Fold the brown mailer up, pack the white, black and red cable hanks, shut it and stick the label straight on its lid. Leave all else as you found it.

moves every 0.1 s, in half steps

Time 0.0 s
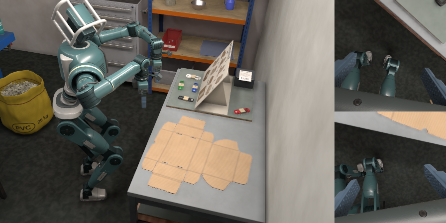C539 R475745574500600500520500402110e422704523 L491763654500600499521499402110e454717719

hold
R500496500 L500496500
R500486500e500486500 L500486500e500486500
R500474500e500472500 L500474500e500472500
R500462500e500460500 L500460500e500460500
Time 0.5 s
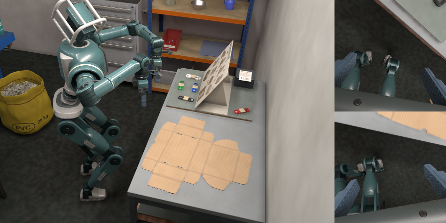C539 R475742574500600500520500402110e422701523 L491760654500600499521499402110e454714719

R500452500e499454502 L500452500e500456500
R500446500e499452502 L500448500e498452499
R500452500e499456502 L500454500e500456500
R500458500e500458500 L500458500e500458500
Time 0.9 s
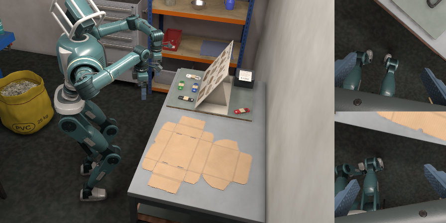C539 R475732574500600500520500402110e422692523 L491750654500600499521499402110e454704719

R500460500e500458500 L500458500e500458500
R500458500e500458500 L500456500e500458500
R500460500e500460500 L500460500e500460500
R500460500e500460500 L500462500e500460500
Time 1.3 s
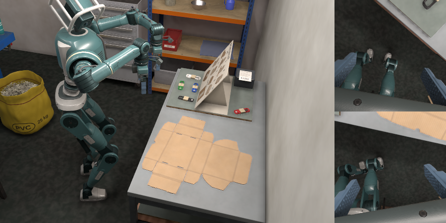C539 R475723574500600500520500402110e422683523 L491741654500600499521499402110e454696719

R500460500e500460500 L500462500e500460500
R500460500e500460500 L500460500e500460500
R500462500e501462498 L500460500e500462500
R500462500e501460498 L500460500e500460500
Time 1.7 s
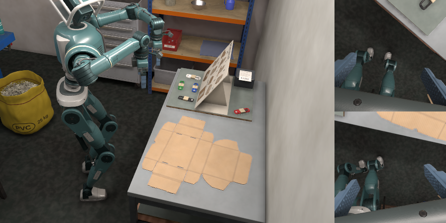C539 R475715574500600500520500402110e422675523 L491732654500600499521499402110e454687719

R500458500e500456500 L500458500e500456500
R500460500e500458500 L500462500e500458500
R500470500e501466498 L500470500e502464501
R500486500e502480496 L500484500e500480500
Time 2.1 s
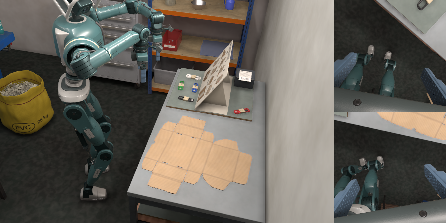C539 R475707574500600500520500402110e422666523 L491725654500600499521499402110e454679719

hold
R500500500
hold
L500498500
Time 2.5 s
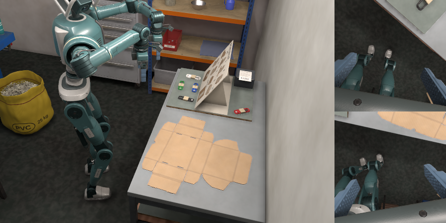C539 R475707574500600500520500402110e422666523 L491724654500600499521499402110e454678720

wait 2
R498500504502500501500
R494502511506500501500
R491506518512502504500e496504498
R488508526516502504500e493504496
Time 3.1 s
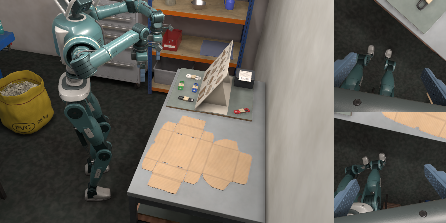C539 R474707576499600504519504402110e421666523 L491724654500600499521499402110e454678719

R484508534521504507500e493504496
R480506541525504509500e491506495
R476506548530506512500e489508494
R474502556535508512500e489514492
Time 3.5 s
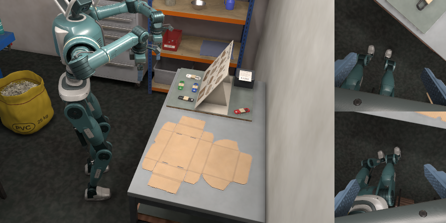C539 R470709584493597522515522404110e420667522 L491724654500600499521499402110e454678719

R471498562538510514500e489516492
R467490569542512518500e489516492
R467482573548516521500e489520492
R468474576550518525500e489520492
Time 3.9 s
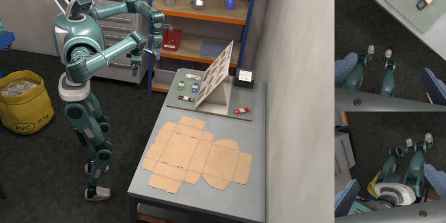C539 R464707596486587546505547412110e417671520 L491724654500600499521499402110e454678719

R470464577553520528500e489520492
R474452577554524534500e492522493
R480442575554526538500e491524491
R488432569556530544500e493530492
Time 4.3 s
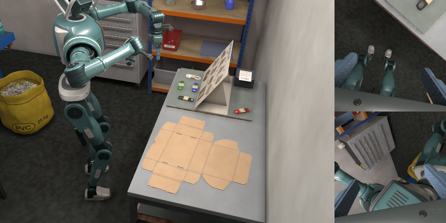C539 R458698614480555581475577441110e415675518 L491724654500600499521499402110e454678719

R497426560558532549500e493532492
R507424549556532555500
R519426540553532562500
R534432530550534572500e504530497
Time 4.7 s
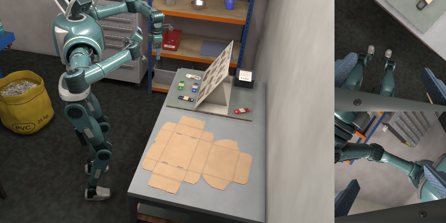C539 R459682625488511599435574483110e414681517 L491724654500600499521499402110e454678719

R553440520548536587500e506534497
R573452508546534609500e513534498
R585472498542528625500e515534497
R585492494540522628500e519532499
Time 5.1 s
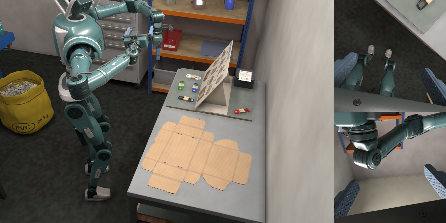C539 R473672628517480597402508518110e416688516 L491724654500600499521499402110e454678719

R579508493537516625500e520526502
R574522494538512623500
R570536497539510621500
R562548504537508620500
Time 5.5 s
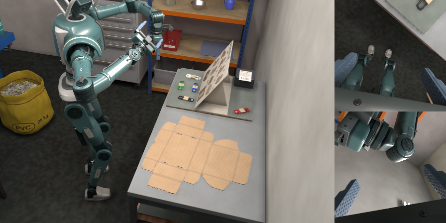C539 R489676627543482588437424516110e421693517 L491724654500600499521499402110e454678719

R551560511536506619500e535518510 Le498500499
R536568517532508617500e538514509
R525574520529510615500e543508514
R511586526524512615500e545506518
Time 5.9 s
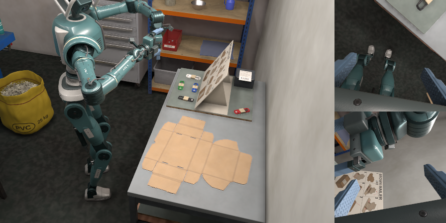C539 R497690630554505584517402495110e429696520 L491724654500600499521499402110e454678719

R501586528517514611500e547500518
R488588527512518609500e548496521
R476588523506522603500e544494519
R465586518501526598500e543488521
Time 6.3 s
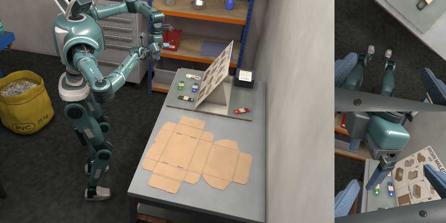C539 R496706636549534581575436482110e439696524 L491724654500600499521500402110e454678719

R458580511495528593500e540486522
R451576503489530587500e538482523 Le500500500
R446570494483532582500e533480523
R447562485478534574500e531478523
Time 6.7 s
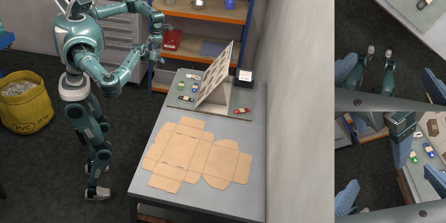C539 R485725637529568568593499462110e446693528 L491724654500600499521500402110e454678719

R446554478473536567500e529472522
R446548473469538561500e530476525
R449538468467538553500e526474523
R452534463466536545500e522472523
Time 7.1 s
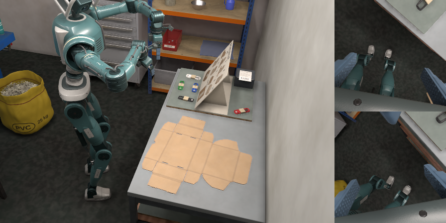C539 R474735632508588546572526436110e452687533 L491724654500600499521499402110e454678719

R456526460465536540500e517470518
R458518459466534534500e515472519
R463512459466532529500e514478517
R466508461469530524500e511478517
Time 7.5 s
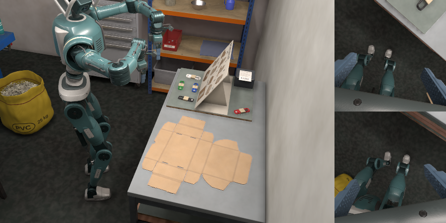C539 R466739624495597525550525417110e455682537 L491724654500600499521500402110e454678719

R472504464469526520500e510476515
R477500467472522514500e509480514
R479498471475520512500e506484510
R482498474479518509500e504486509
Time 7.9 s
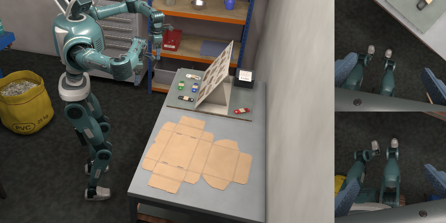C539 R461740617485599507530511405110e456678539 L491724654500600499521499402110e454678719

R486498479483514507500e504488509
R492498485487510507500
R494498490491506504500
R497498494495504502500
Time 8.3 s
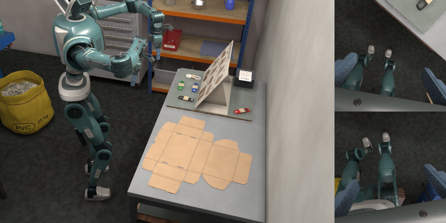C539 R458739613480598497521501402110e457676541 L491724654500600499521499402110e454678719

hold
R500500500
hold
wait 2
B500498499
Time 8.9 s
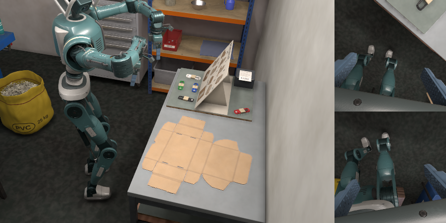C539 R458739612480598496520500402110e457676541 L491724654500600499521499402110e454678719

B501495497
B502491494
B503487492
B503484491
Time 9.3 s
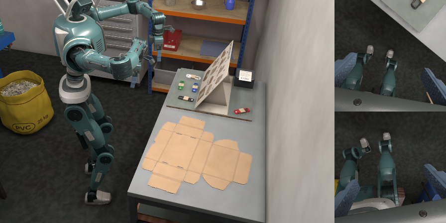C539 R459739607479598496518500402110e457676537 L493724648500600499519499402110e457678715

B503481489
B503479487
B504476485
B505473483
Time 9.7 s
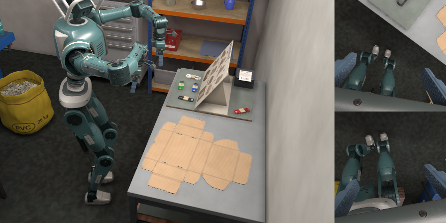C539 R460739595479598497514500401110e456676526 L496724635500600499515499401110e462678704

B506470482
B506468481
B506466479
B506464478
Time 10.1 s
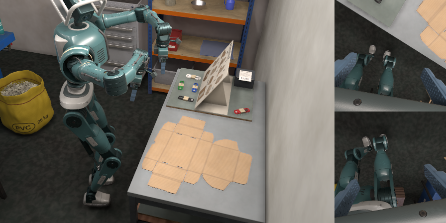C539 R462739580479598498509500400110e454676509 L500724618500600499510499401110e470678687

B506462477
B506461477
B506461476
B507460475
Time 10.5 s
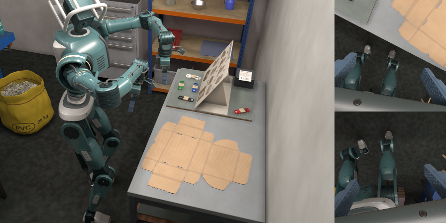C539 R463739556479598500501500400110e450676489 L503724591500600500502500400110e478678665

B507459475
B507459475
B506459475
B507460475
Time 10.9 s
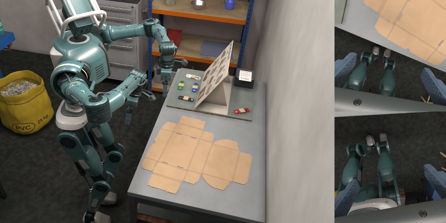C539 R462739534479598501494500400110e444676467 L505724566500600500495500400110e485678641

B507460476
B507461477
B506463478
B506465478
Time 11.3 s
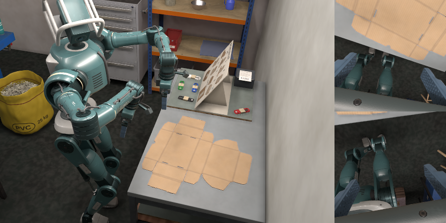C539 R460739513479598503487500401110e438676448 L505724542499600500488500401110e490678619

B505466479
B505468481
B505471482
B505473484
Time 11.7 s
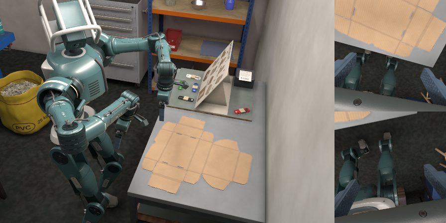C539 R457739496479598504482500402110e431676432 L503724523500600500483500402110e493678599

B504476485
B504479487
B503482489
B503485491
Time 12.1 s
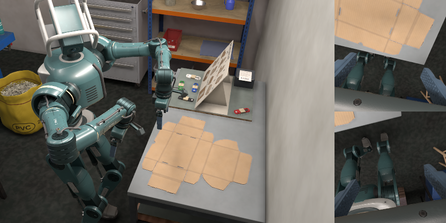C539 R455739485480598505478500402110e426676421 L502724510499600500479500402110e495678586

B502488493
B502492495
B501495497
hold
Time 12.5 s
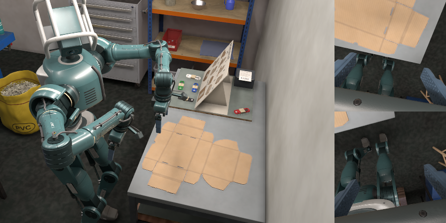C539 R454739482480598505477500403110e423676417 L501724506499600500478500402110e495678581

hold
hold
hold
hold
R545522526498502495488 L519534537500502500488
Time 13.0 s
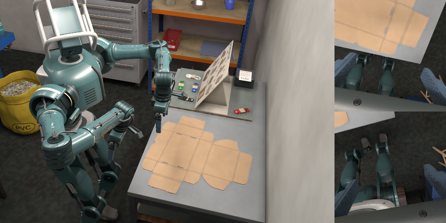C539 R454739482480598505477500403110e423676417 L501724506499600500478499402110e495678581

R589544555498506492477 L538568577500506500477
R613558572496508491500 L551588600500508500500
R613558572497506489477 L550586597500508500479
R609556568498506487500e594516578 L544584592500508500500e501540587
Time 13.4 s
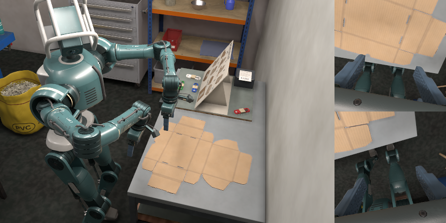C539 R471748493485599503473499404084e445677430 L509738521500600499474499403083e499688598

R609556568498508487484e584520584 L544582592500506500485e500536584
R612556570498508487500e579528590 L546582595500506500500e491538579
R614556571498506487486e543520551 L548584596500506500486e487540575
R612556570499506486500e561540594 L547584594500508500500e484536568
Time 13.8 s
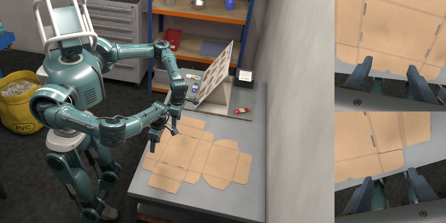C539 R497761508494600502468500405055e461683447 L520757544500600499469499405055e497696615

R604554565495506488500 L542578586500508500500
R566536542 L527548555
R528512515500502496500 L511518522
hold
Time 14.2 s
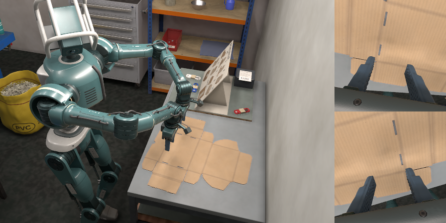C539 R511768518499600500466499406052e468689461 L526768556500600499465499406052e495700624

hold
hold
hold
R500500500
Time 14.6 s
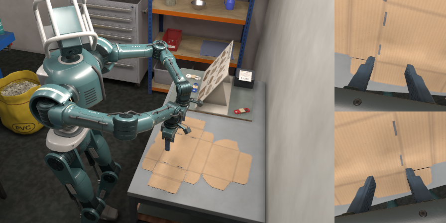C539 R511768517500600500466500406052e468689461 L526768556500600500465500406052e495700623

R500500500
hold
hold
R504540500 L501542498
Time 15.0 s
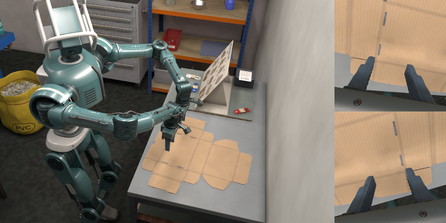C539 R512768517500600500466500406052e468689461 L526769556500600500465500406052e495700623

R508580498 L504584497500498500500
R507600495 L505606498
R506592497e503550520 L508596498500498500500e501540478
R504574497 L504578497
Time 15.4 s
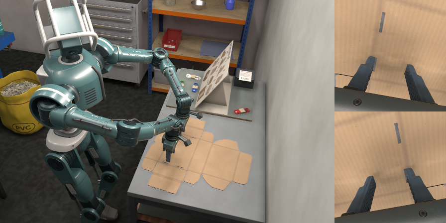C539 R513788516499600500466500406052e469700464 L527789555500600500466500406052e495709620

R503552499 L501554498
R500526500 L500528500
R500512500 L500514500
hold
R500512500499498502500
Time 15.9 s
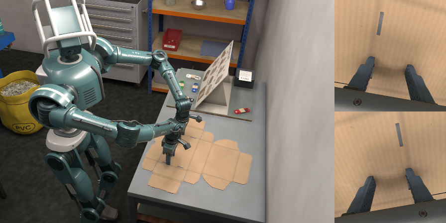C539 R513791517500600500466500406052e469703466 L527793555500600500466500406052e494712618

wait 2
R498512499 L498514499
R492512489 L493512492499498502500
R485510478 L483510482
R473510462499496502500 L469510465499496502500
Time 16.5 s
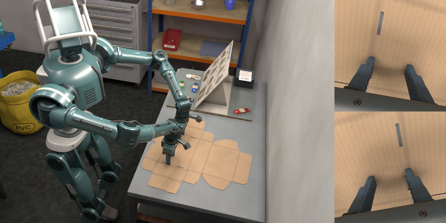C539 R513791516501600500467501406050e469703464 L526793555501600500467500405050e495712618

R462510448 L454510450499496502500
R458510439501496503500 L445508441499496502500
R458510439500496504500 L450508446499496502500
R461510442498496504500 L451508448501496503500
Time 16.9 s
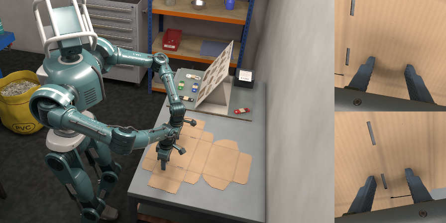C539 R507791508501600501470501405050e465701454 L519793546501600500470500405051e495713613

R459510441498496504500 L451508448501496503500
R459508441 L448508445
R459508441498498504500 L450508446499498502500
R461508442499496502500 L449508447499496502500
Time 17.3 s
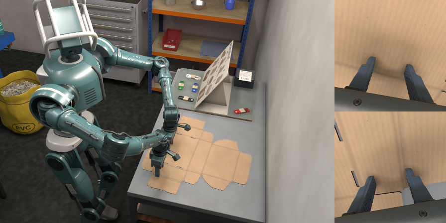C539 R499791496501600500473501404050e459699444 L510793535501600500474500404051e496715606

R461508442 L451508448501496503500
R459510441499496502500 L449508447501496503500
R458510443 L449508447
R458510443498496504500 L449508447499498502500
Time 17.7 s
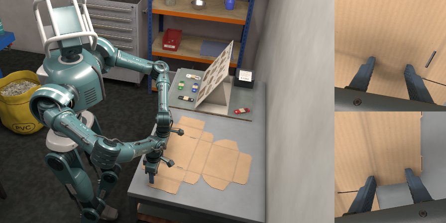C539 R493791487502600500476501403050e453698435 L503793526501600500477500403050e496717598

R458510443 L449508447501498503500
R463510451501498503500 L454508455501498503500
R471510462 L465508468
R481510476498498504500 L478508481
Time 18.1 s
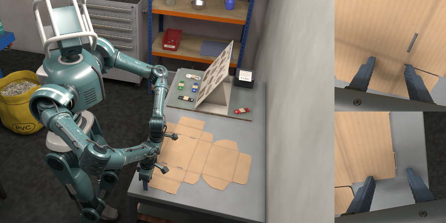C539 R487792478501600501478502402053e446697428 L495793518501600500480500402051e495719591

R489510487
hold
L495508497501500503500
hold
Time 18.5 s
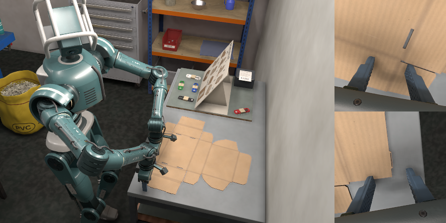C539 R487792478501600502479502402053e445697427 L494793517501600500479500402053e494719590

R493506492 L497502501
R497484494496500503500 L512474511498502499500
R507460495497500501500 L533448527496502498500
R539458507500502496500 L567450548493504496500
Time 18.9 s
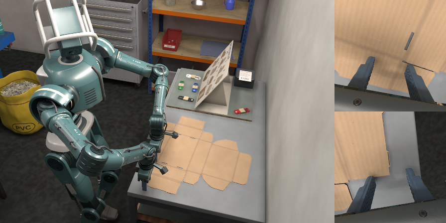C539 R486790477501600501478501402052e444695427 L496789518501600499478500402052e496717594

R565476515502506492500e524488522 L594478566492506493500e507474572
R579492518503506490500 L606496573492506493500e501480573
R584494518502506488500 L608498574492506493500e496484571
R582496517503506486500 L605498575490508493500e494492562
